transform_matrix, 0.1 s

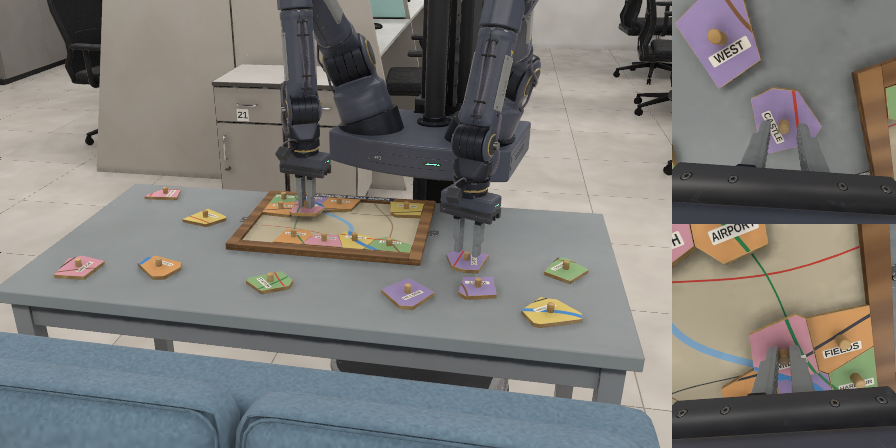R 337 -195 820, 0 0 -100, -1 -100 0, 12. L 427 214 814, 0 0 -100, -23 -97 0, 29. Base. Camera 1714 516 1450, -83 -38 -41, -41 91 -2
right matrix: 1.000 -0.014 -0.001 0.337 -0.014 -1.000 -0.002 -0.195 -0.001 0.002 -1.000 0.820; gripper: 0.012
left matrix: 0.973 -0.231 0.002 0.427 -0.231 -0.973 -0.002 0.214 0.002 0.001 -1.000 0.814; gripper: 0.029
base: 0.000 0.000 0.000

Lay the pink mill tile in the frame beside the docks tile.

right matrix: 1.000 -0.013 0.001 0.335 -0.013 -1.000 -0.001 -0.196 0.001 0.001 -1.000 0.811; gripper: 0.009
left matrix: 0.973 -0.231 0.002 0.427 -0.231 -0.973 -0.002 0.214 0.003 0.001 -1.000 0.805
